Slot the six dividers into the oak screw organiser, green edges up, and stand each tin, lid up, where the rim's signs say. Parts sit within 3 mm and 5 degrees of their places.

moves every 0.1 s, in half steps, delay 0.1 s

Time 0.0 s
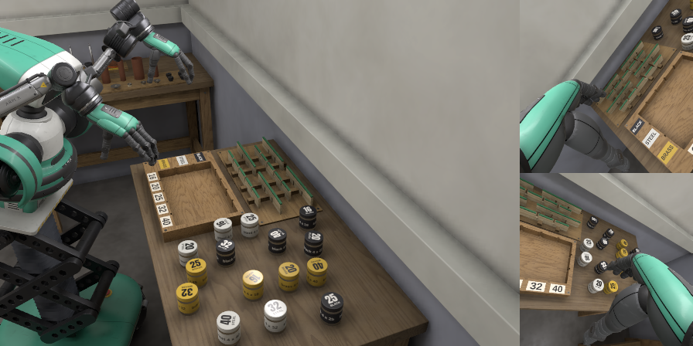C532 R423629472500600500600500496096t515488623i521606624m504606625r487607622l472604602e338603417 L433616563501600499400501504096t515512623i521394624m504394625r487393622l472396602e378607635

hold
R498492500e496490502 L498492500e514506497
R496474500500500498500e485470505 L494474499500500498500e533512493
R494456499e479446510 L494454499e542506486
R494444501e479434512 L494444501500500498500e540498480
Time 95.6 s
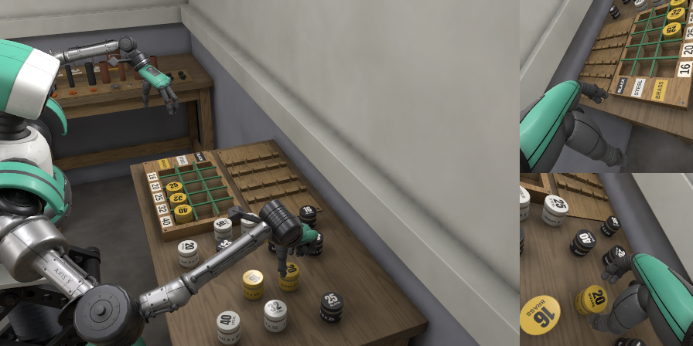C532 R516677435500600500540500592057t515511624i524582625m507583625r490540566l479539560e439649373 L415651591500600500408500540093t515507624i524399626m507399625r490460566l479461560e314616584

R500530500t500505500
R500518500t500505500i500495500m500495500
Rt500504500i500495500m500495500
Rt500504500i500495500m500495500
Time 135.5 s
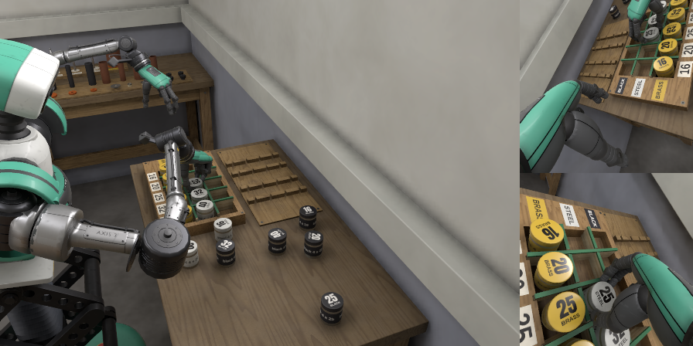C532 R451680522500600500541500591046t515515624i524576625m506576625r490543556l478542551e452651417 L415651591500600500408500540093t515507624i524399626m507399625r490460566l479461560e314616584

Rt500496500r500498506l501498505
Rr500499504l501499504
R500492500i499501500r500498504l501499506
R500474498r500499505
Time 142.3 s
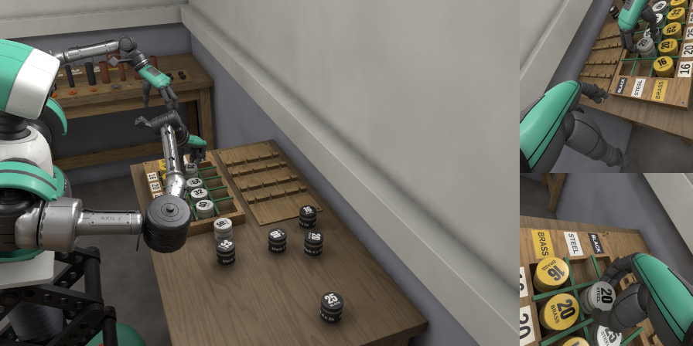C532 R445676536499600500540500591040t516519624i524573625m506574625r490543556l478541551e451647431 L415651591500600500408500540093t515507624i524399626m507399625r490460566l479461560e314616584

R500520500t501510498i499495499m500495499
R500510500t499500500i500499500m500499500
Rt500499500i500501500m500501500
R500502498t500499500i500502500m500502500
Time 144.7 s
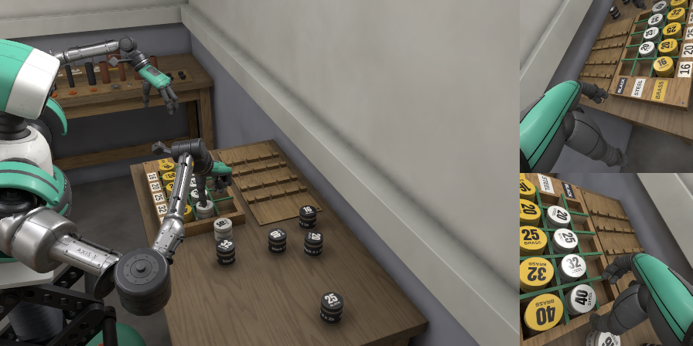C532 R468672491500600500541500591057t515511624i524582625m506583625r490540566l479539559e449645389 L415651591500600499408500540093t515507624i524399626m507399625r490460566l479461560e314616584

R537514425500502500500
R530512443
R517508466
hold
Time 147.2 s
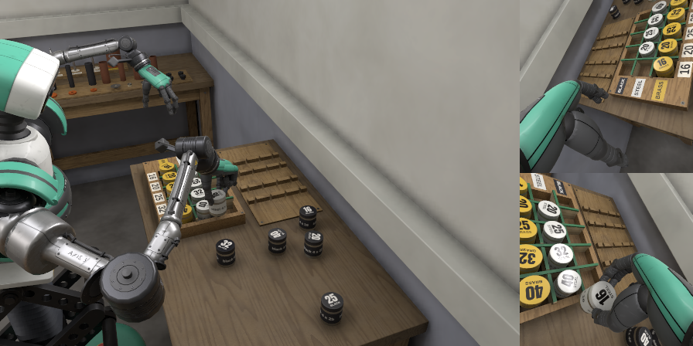C532 R470664487500600500541500591040t515519624i524574625m506574625r490540559l479540554e447642383 L415651591500600500408500540093t515507624i524399626m507399625r490460566l479461560e314616584

R450492600
R450496598r500501498l500501498
R450498598
R450498598e509490593
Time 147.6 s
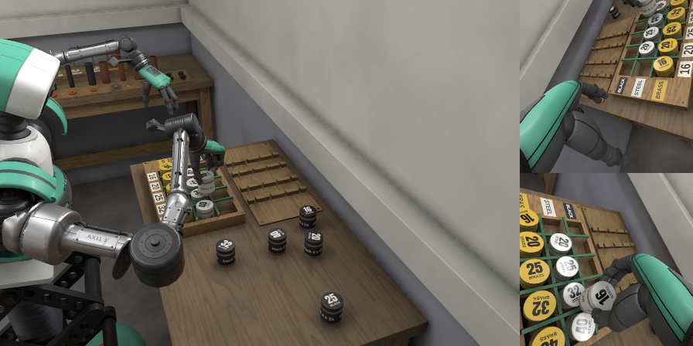C532 R461663507500600499541501591040t515519624i524574625m506574625r490541557l478541552e453642402 L415651591500600500408500540093t515507624i524399626m507399625r490460566l479461560e314616584

R450500598r500502499e503488595
R450498598e497488596
R450500598e490490598
R452498596e483488595
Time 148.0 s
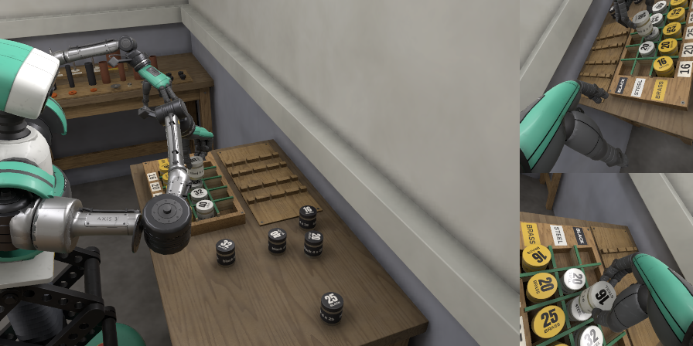C532 R451663527500600499541501591040t515519624i524574625m506574625r490543556l478541551e454640422 L415651591500600500408500540093t515507624i524399626m507399625r490460566l479461560e314616584

R455504590e477490588
R460506582e474492578
R468510565
R477506546
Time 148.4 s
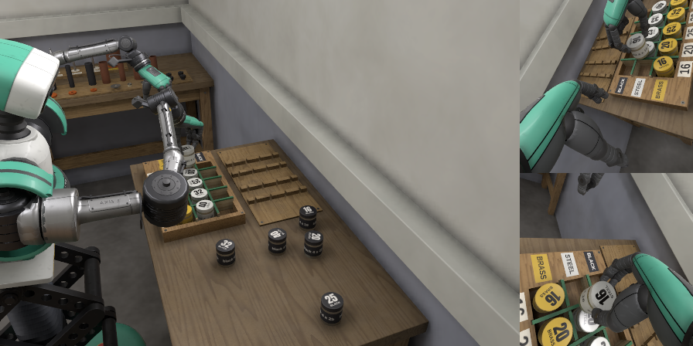C532 R442664545500600498541501591040t515519624i524574625m506574625r490543556l478541551e450637441 L415651591500600500408500540093t515507624i524399626m507399625r490460566l479461560e314616584

R490502523
R497500508
hold
hold
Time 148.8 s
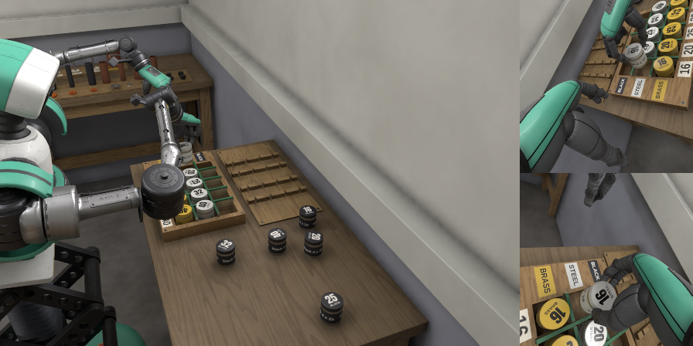C532 R440664550500600499541501591040t515519624i524574625m506574625r490543556l478541551e447637447 L415651591500600500408500540093t515507624i524399626m507399625r490460566l479461560e314616584

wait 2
R498510498
R498522498
R498536498
R498544500
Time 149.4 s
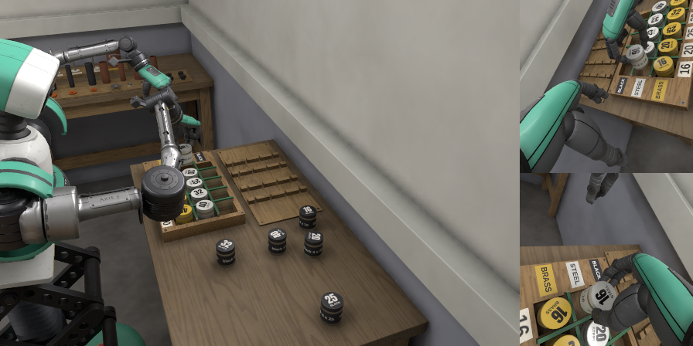C532 R440667550500600499541501591040t515519624i524574625m506574625r490543556l478541551e448638446 L415651591500600500408500540093t515507624i524399626m507399625r490460566l479461560e314616584

R498548500
R500546500
R500536500
R500528500t501515497i499492499m500493498
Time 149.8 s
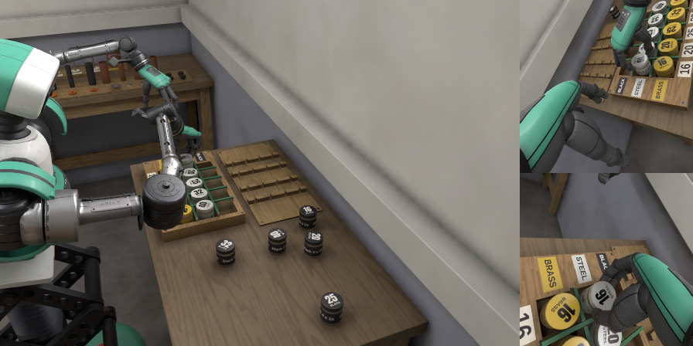C532 R440676550500600499541501591040t515519624i524574625m506574625r490543556l478541551e447643445 L415651591500600500408500540093t515507624i524399626m507399625r490460566l479461560e314616584

R500516500t500505500i500497500m500498500
Rt500499500i500501500m500501500
R498502500t500499500m500501500
Rt500499500i500502500m500502500
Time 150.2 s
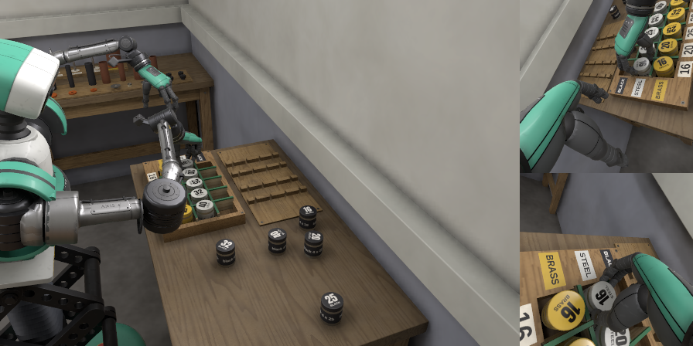C532 R440680550500600499541501591042t515518625i524574625m506574625r490543556l478541551e447645445 L415651591500600500408500540093t515507624i524399626m507399625r490460566l479461560e314616584

Rt500498500i500502500m500502500
Rt500494500i500506500m500506500r500499501l500499501
Rt500493500i500506500m500509500r500499502
Rt500495500m500509500r500498506l500499504
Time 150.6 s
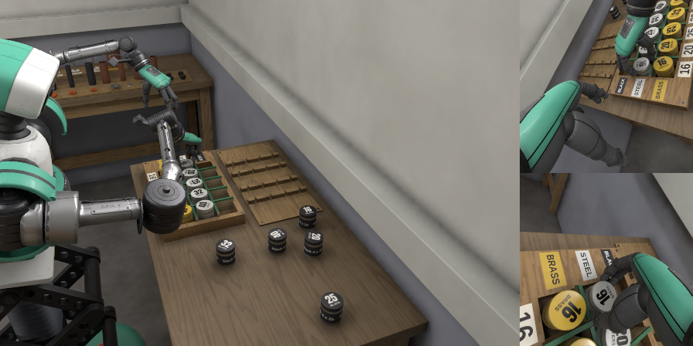C532 R440680550500600499541501591050t515514624i524579625m506578625r490543556l478541551e447645445 L415651591500600500408500540093t515507624i524399626m507399625r490460566l479461560e314616584

Rt500498500m500507500r500499504l501499504
R502496500i499501500r500497505l501499506
R502476498r500498504e504484500
R507456493m500499501l500500504e509474495
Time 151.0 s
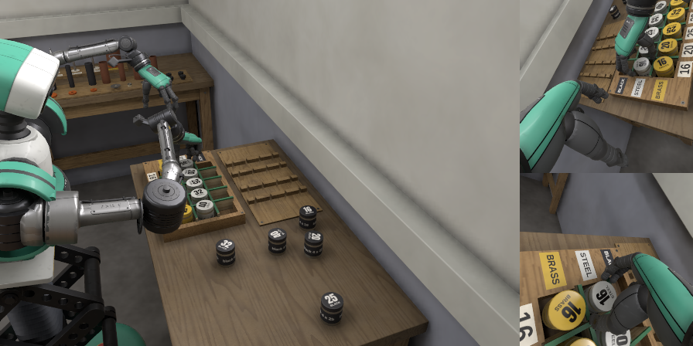C532 R440680550500600499541501591059t515511624i524582625m506586625r490540562l479539556e447645445 L415651591500600500408500540093t515507624i524399626m507399625r490460566l479461560e314616584

R527454466m500497500l500500502
R552466439r500501501
R570482418r500501501
R575494411m500499500r500501501
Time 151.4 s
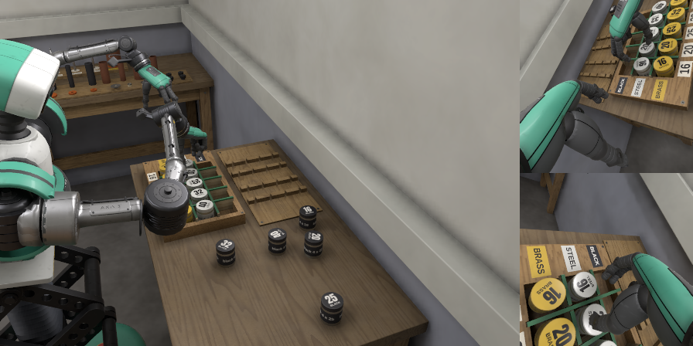C532 R447672542500600500541500591058t515510624i523582625m506584625r490539565l478539559e450642439 L415651591500600499408500540093t515507624i524399626m507399625r490460566l479461560e314616584

R575500411r500500501
R575500411500500500500e511502409
R575498413e507498410
R575500411e500498414
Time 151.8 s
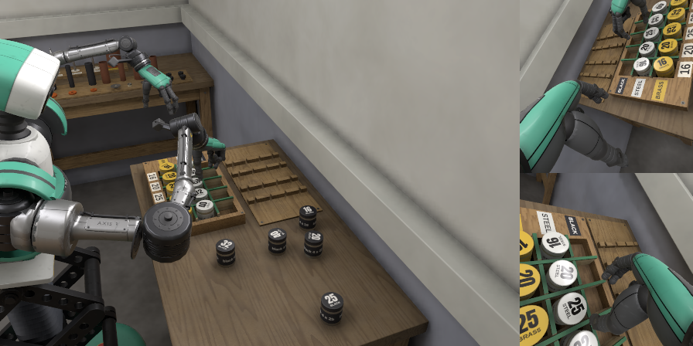C532 R462672523501600500541500591057t515510624i523582625m506583625r491540566l478539559e454643420 L415651591500600499408500540093t515507624i524399626m507399625r490460566l479461560e314616584

R575502411
R577498411
R577500413
R575500411
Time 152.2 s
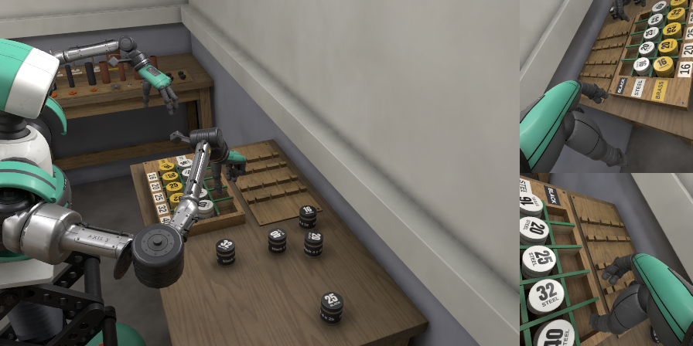C532 R477672505500600500541500591057t515510624i523582625m506583625r491540566l478539559e453643404 L415651591500600499408500540093t515507624i524399626m507399625r490460566l479461560e314616584

R575500411
R575500411
R575500413e487492452
R575500413e488492461
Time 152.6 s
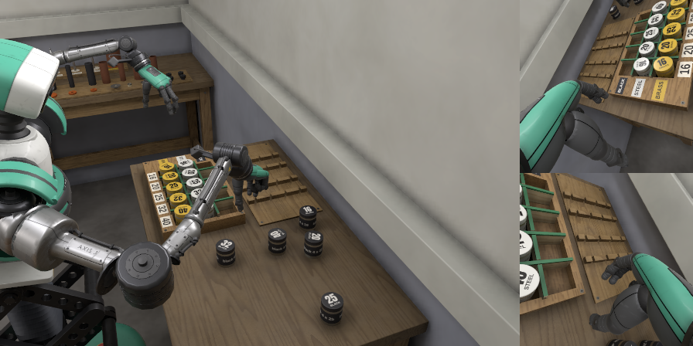C532 R492672487500600500540500591057t515510624i523582625m506583625r491540566l478539559e450644391 L415651591500600499408500540093t515507624i524399626m507399625r490460566l479461560e314616584

R575506415e487496467
R568512420e489500473
R555514435e492500481
R541512452
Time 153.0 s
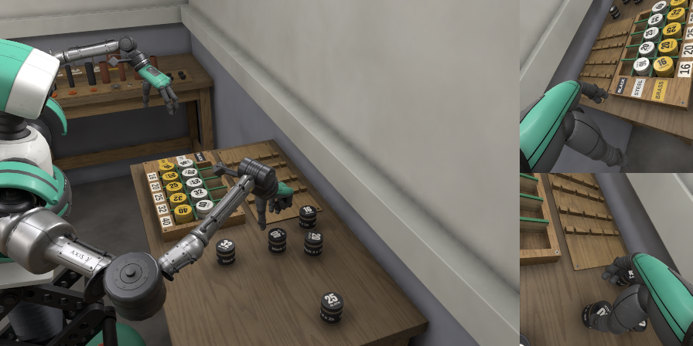C532 R507674470500600500540500591057t515510624i523582625m506583625r491540566l478539559e447643384 L415651591500600500408500540093t515507624i524399626m507399625r490460566l479461560e314616584

R522506476
hold
hold
hold
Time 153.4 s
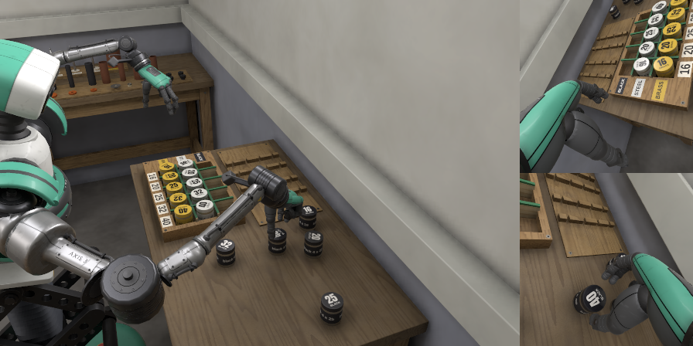C532 R511675465500600500540500591057t515510624i523582625m506583625r491540566l478539559e447643383 L415651591500600500408500540093t515507624i524399626m507399625r490460566l479461560e314616584

R498516500
R498530502t500503500i500497500m500498500
R498536502t500505500i500495500m500495500
R500528502
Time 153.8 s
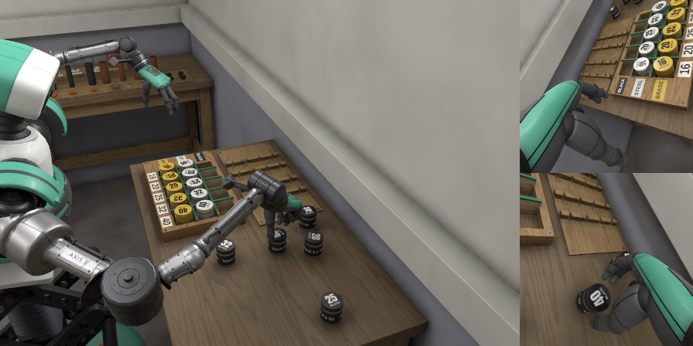C532 R510679466500600500540500591055t515512624i523581625m506582625r491540566l478539559e446644383 L415651591500600500408500540093t515507624i524399626m507399625r490460566l479461560e314616584

R500518500t500505500i500495500m500495500
Rt500504500i500495500m500495500
Rt500504500
Rt500499500i500495500m500496500
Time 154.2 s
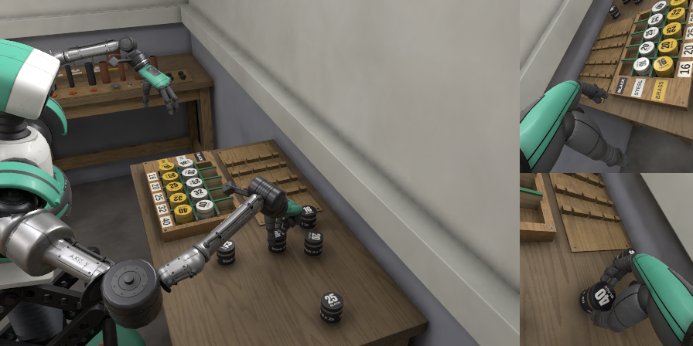C532 R511682466500600500540500591044t515517625i523575625m506576625r491540566l478539559e446646383 L415651591500600500408500540093t515507624i524399626m507399625r490460566l479461560e314616584

Ri500501500m500496500
Rm500495500
Rt500501500i500499500m500501500
Rt500509499i500495499m500498499
Rt501517497i500491499m500495498r500500498l501500497
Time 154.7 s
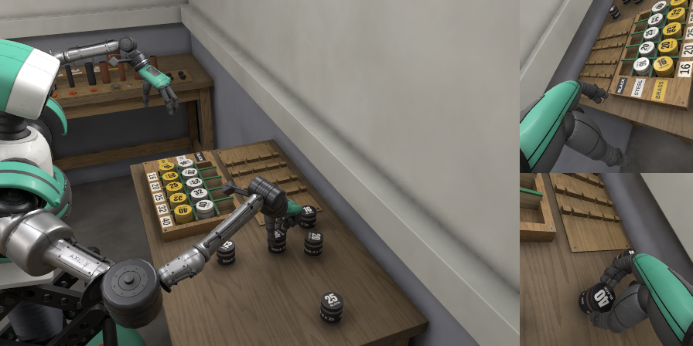C532 R511682466500600500540500591044t515515625i523574625m506573625r491540566l478539559e446646383 L415651591500600500408500540093t515507624i524399626m507399625r490460566l479461560e314616584

Rt501522496i499490498m500490497r500500497
Ri499490498
R500496500i499488498m500489497r500500497l501500498
R500484500t502520496r500500497l500500498
R498466500l500500498
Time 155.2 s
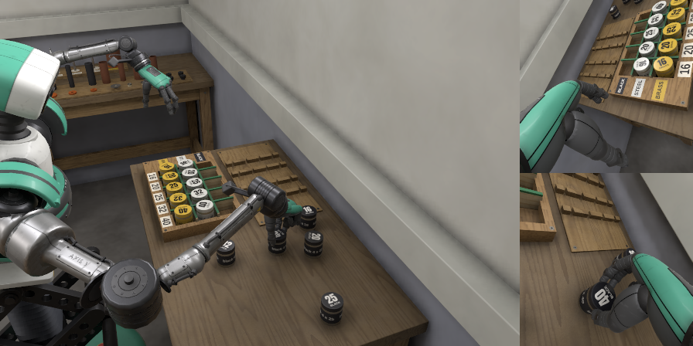C532 R511682466500600500540500591040t515518624i524573625m506572625r491540563l479539556e446646383 L415651591500600500408500540093t515507624i524399626m507399625r490460566l479461560e314616584

R491442507502500500500m500490497r500500497l500500498
R483426514
R464426535r499501497l500501498
R445438553
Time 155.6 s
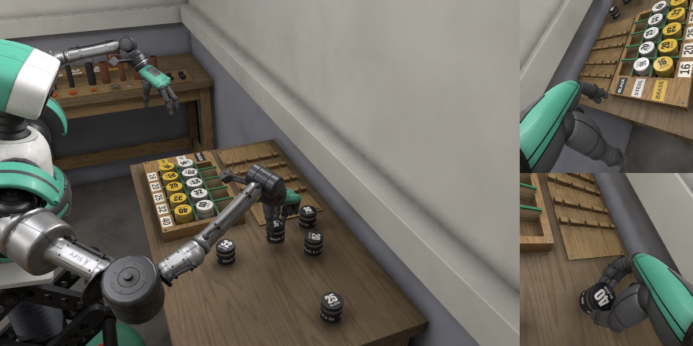C532 R509672467500600501540500591040t515518624i525572625m506572625r491539559l479539554e447643383 L415651591500600500408500540093t515507624i524399626m507399625r490460566l479461560e314616584

R429458567e510482517
R423476573t502521496r500501499l500501499
R418490574
R418498574
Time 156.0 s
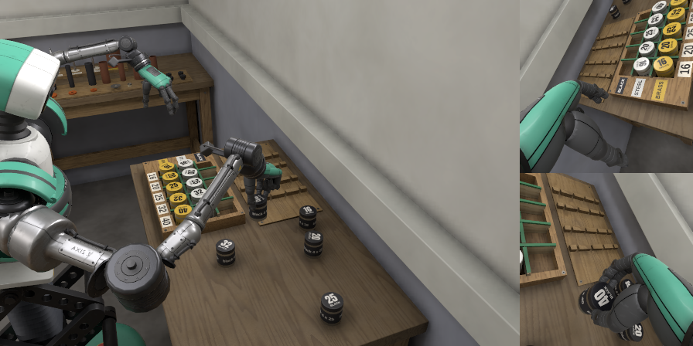C532 R496663479500600500541500591040t515518624i525572625m506572625r490540557l478541552e449639386 L415651591500600500408500540093t515507624i524399626m507399625r490460566l479461560e314616584

R425502569r500502499l500501499
R432506564
R445508551
R458508538
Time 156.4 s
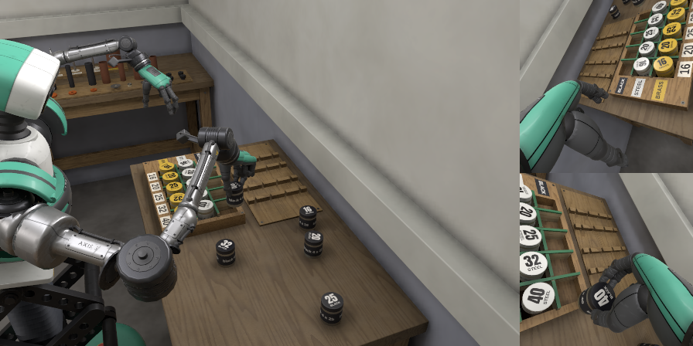C532 R481663494500600500541500591040t515517624i525572625m506572625r490542556l478542551e451640393 L415651591500600500408500540093t515507624i524399626m507399625r490460566l479461560e314616584

R476504520
hold
R500498500
hold
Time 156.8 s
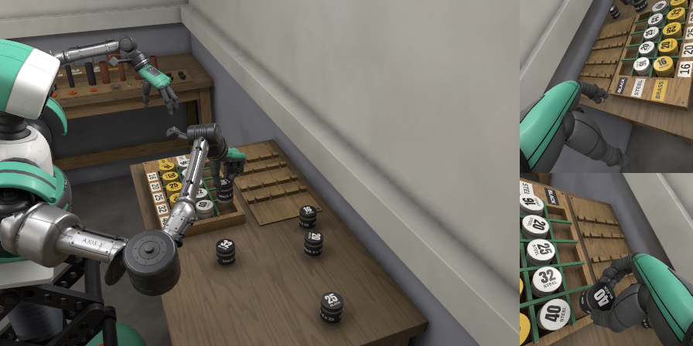C532 R475664499500600500541500591040t515517624i525572625m506572625r490543556l478542551e452641397 L415651591500600500408500540093t515507624i524399626m507399625r490460566l479461560e314616584

R500500500
R500508500e500496498
R502520502
R502532502
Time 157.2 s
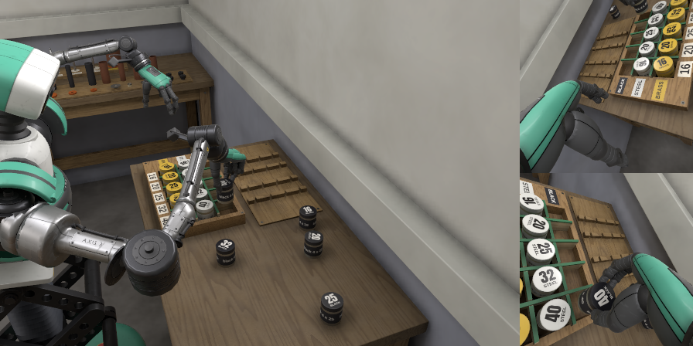C532 R476666499500600500541500591040t515517624i525572625m506572625r490543556l478542551e452641396 L415651591500600500408500540093t515507624i524399626m507399625r490460566l479461560e314616584

R500544500
R500546500
R500546500
R500536500
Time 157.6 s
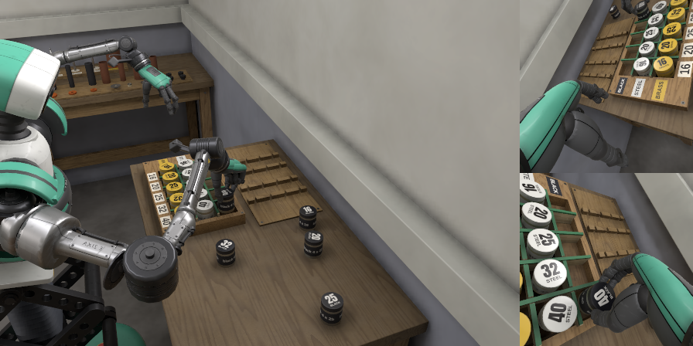C532 R476674500500600500541500591040t515517624i525572625m506572625r490543556l478542551e451644396 L415651591500600500408500540093t515507624i524399626m507399625r490460566l479461560e314616584

R498530498t502517497i498491498m500493498
R500516500t501507499i499497499m500497499
R500508500t500499500i500501500m500501500
hold
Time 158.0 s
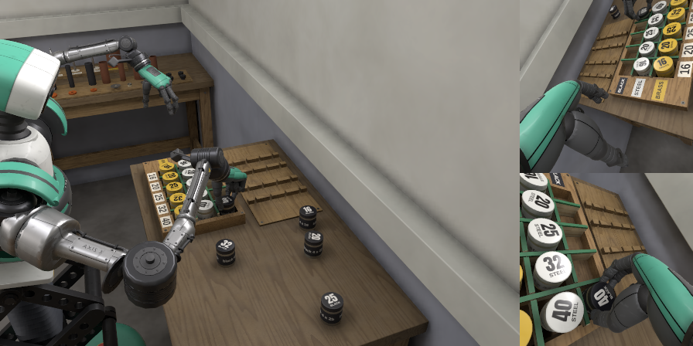C532 R476680500500600500541499591041t516517624i524573625m507572625r490543556l478542551e450647395 L415651591500600500408500540093t515507624i524399626m507399625r490460566l479461560e314616584

Rt500498500i500502500m500502500
Rt500498500i500502500m500502500
Rt500495500i500506500m500506500r500500501l500500501
Rt500494500i500508500m500508500r500500503l500498504
Rt499497500r500499503l500499503
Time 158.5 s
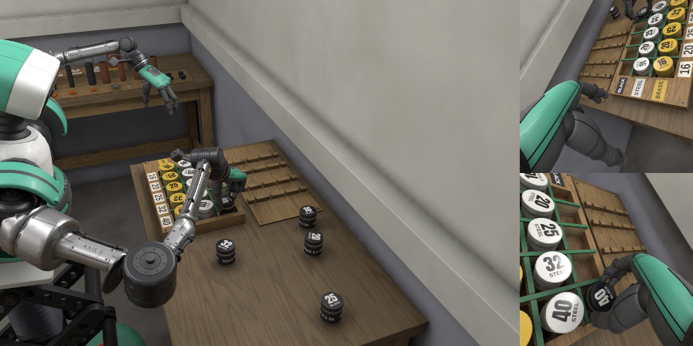C532 R476680500500600500541500591050t516513624i525578626m507577625r490542557l478542551e450647395 L415651591500600500408500540093t515507624i524399626m507399625r490460566l479461560e314616584

Rr500498507l501498505
R498496500i499501500l500500503
R500480500r500500504l500500503
R501462494r500500502l500500502
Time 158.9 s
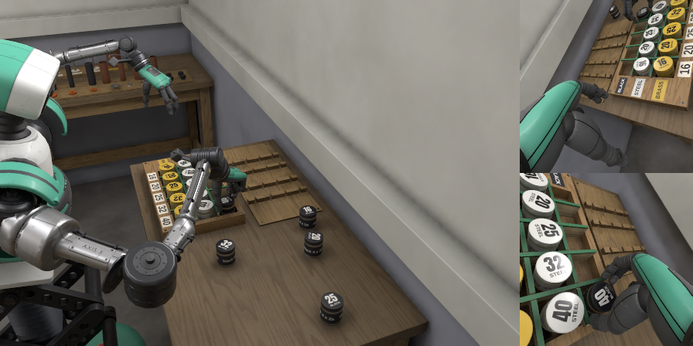C532 R476680500500600500541500591057t515511624i524583625m507582625r490540563l478540556e450647395 L415651591500600500408500540093t515507624i524399626m507399625r490460566l479461560e314616584

R502456464r500500502l501499503
R505464432
R507480406e472482419
R506494396e462480412
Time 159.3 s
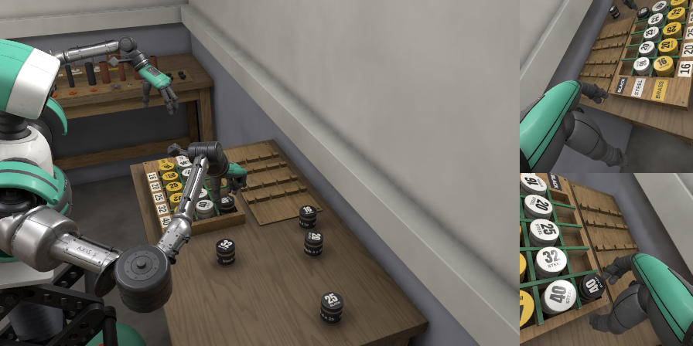C532 R476672491500600501541499591057t515511624i524583625m507582625r490541566l479539559e449644390 L415651591500600499408500540093t515507624i524399626m507399625r490460566l479461560e314616584

R506500392498502502500
R506502394
R506508400
R507512406
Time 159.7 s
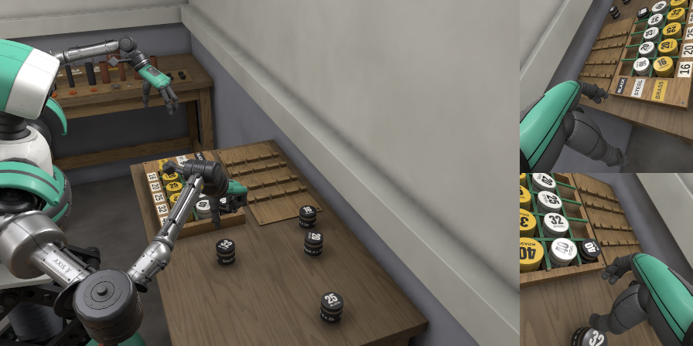C532 R478672469500600500542500591057t515511624i524583625m507582625r490541566l479539560e440641372 L415651591500600499408500540093t515507624i524399626m507399625r490460566l479461560e314616584

R505514424
R503512446
R501506472
hold
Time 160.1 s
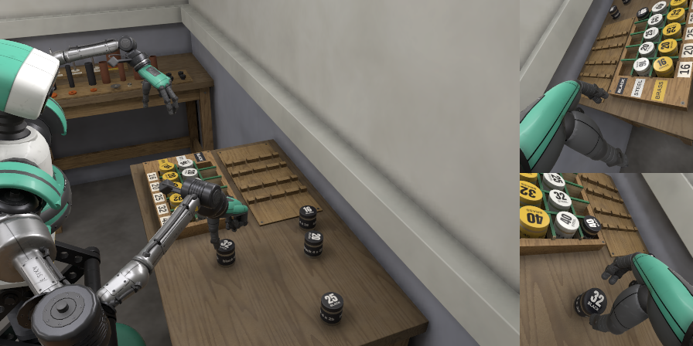C532 R478675455500600500541500591057t515511624i524583625m507582625r490541566l479539560e430638360 L415651591500600500408500540093t515507624i524399626m507399625r490460566l479461560e314616584

hold
hold
R502516500
R504530502t500503500i500497500m500497500
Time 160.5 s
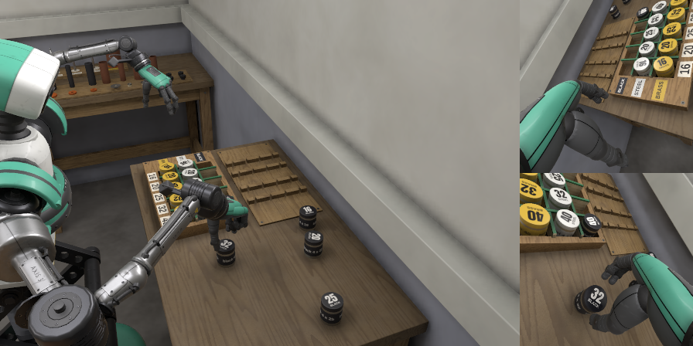C532 R478675455500600500541500591057t515511624i524583625m507582625r490541566l479539560e429638359 L415651591500600500408500540093t515507624i524399626m507399625r490460566l479461560e314616584

R502536502t500505500i500495500m500495500
R500530500
R498518500502500498500t500504500i500495500m500495500
Rt500504500i500495500m500495500
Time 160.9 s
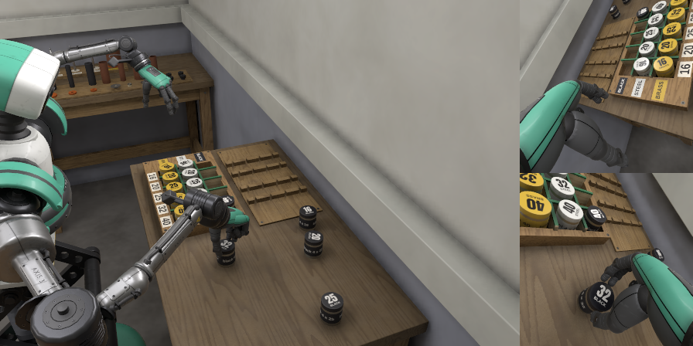C532 R479682455500600500541501591048t515515625i524578625m507578625r490541566l479539560e429639360 L415651591500600500408500540093t515507624i524399626m507399625r490460566l479461560e314616584

R500500500t500504500i500495500m500495500
Rt500504500i500495500m500495500
Ri500498500m500499500
Rt501511498i499495499m500496499r500500498l500500498
Rt501519496i499492498m499493497r500500497
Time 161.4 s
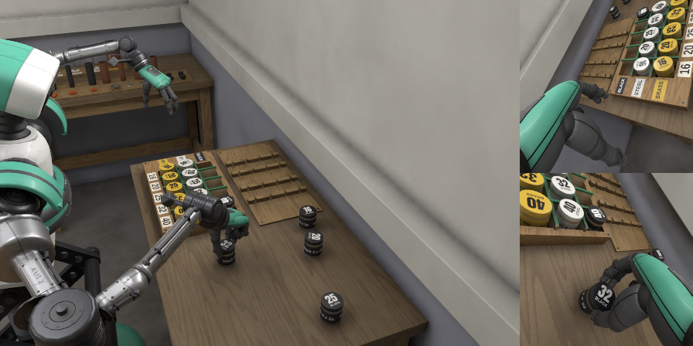C532 R479682455500600501541499591042t515516625i524574626m507574625r490541566l479539560e429639359 L415651591500600500408500540093t515507624i524399626m507399625r490460566l479461560e314616584

Rt502521495i499491498m499491497l501500497
Rt501521496i499488498m500490497r500500497
R500500498r500500497l501501498
Rl500500498
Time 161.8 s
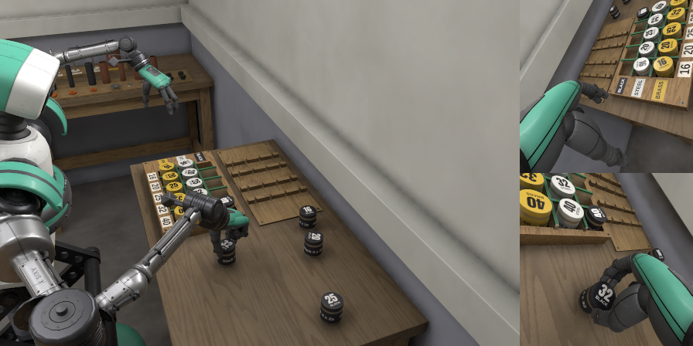C532 R479682455500600501541499591040t515519624i524573625m506573625r490540562l479539557e429639359 L415651591500600500408500540093t515507624i524399626m507399625r490460566l479461560e314616584

Rr500500497l500500498
R500500500
Rr500500497l500501498
R500490500
R500476500
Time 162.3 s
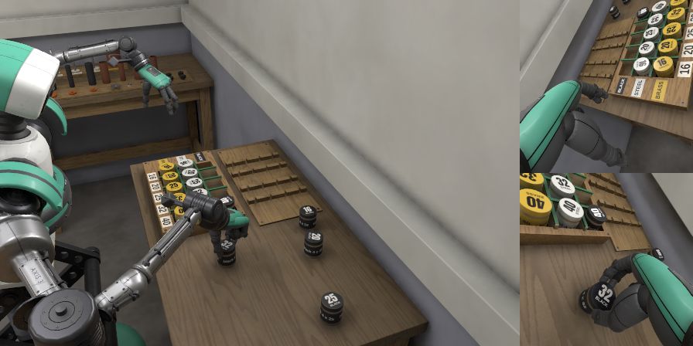C532 R479682455500600501541499591040t515518624i524573626m507573625r491540559l479540554e429639359 L415651591500600500408500540093t515507624i524399626m507399625r490460566l479461560e314616584

R499452506r499501498l500501498
R498434516498500502500
R494426538
R490432565t502521495r500502499l500501499e551496553
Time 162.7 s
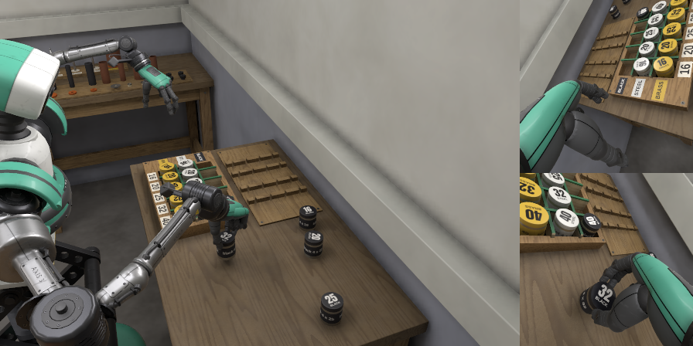C532 R479674456500600500541500591040t515518624i524573626m507573625r490541557l478541552e430638360 L415651591500600500408500540093t515507624i524399626m507399625r490460566l479461560e314616584

R485448587500498500500e558498566
R484468601
R484486607
R483494609
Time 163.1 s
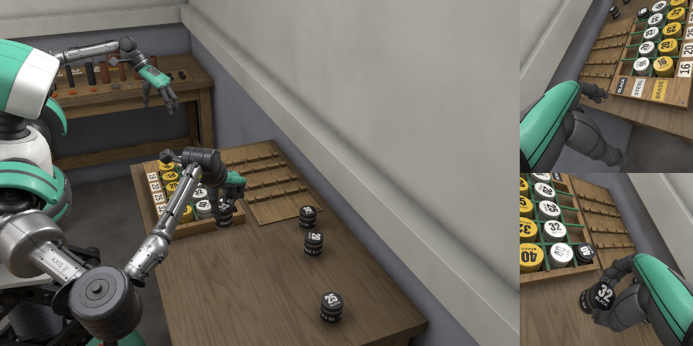C532 R476663472500600499541501591040t515519624i524573626m507573625r490543556l478542551e441638373 L415651591500600500408500540093t515507624i524399626m507399625r490460566l479461560e314616584

R482498607
R482498607
R482502603e527496591
R485504597e520494584
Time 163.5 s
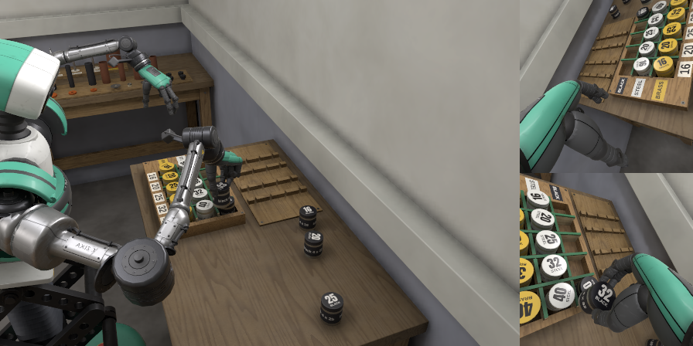C532 R473663494499600499541501591040t515519624i524573626m507573625r490543556l478542551e451640392 L415651591500600500408500540093t515507624i524399626m507399625r490460566l479461560e314616584

R486508581e513496572
R488508561
R494506538
R498502516
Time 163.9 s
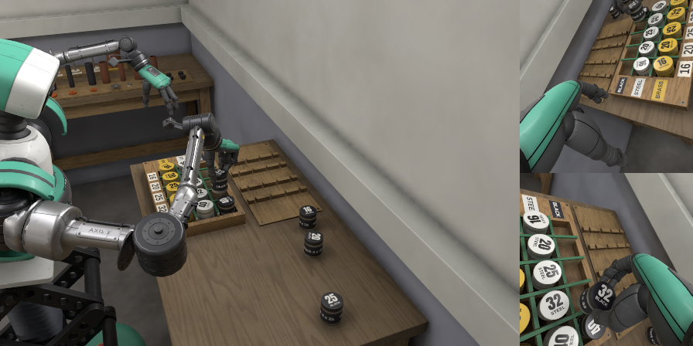C532 R470664511499600499541501591040t515519624i524573626m507573625r490543556l478542551e454639408 L415651591500600500408500540093t515507624i524399626m507399625r490460566l479461560e314616584

hold
hold
hold
hold
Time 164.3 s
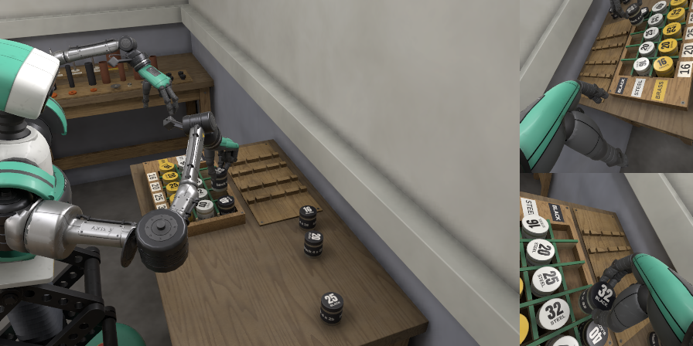C532 R470665513500600500541501591040t515519624i524573626m507573625r490543556l478542551e454639409 L415651591500600500408500540093t515507624i524399626m507399625r490460566l479461560e314616584

R498508500
R498520500500498500500
R498534500
R500542500
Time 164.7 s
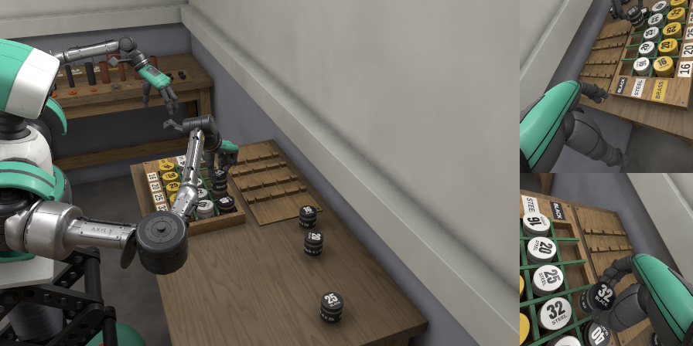C532 R470667513500600500540501592040t515519624i524573626m507573625r490543556l478542551e454640409 L415651591500600500408500540093t515507624i524399626m507399625r490460566l479461560e314616584

R498548500
R498546500
R500536500
R500526500t502516497i499491498m500493498
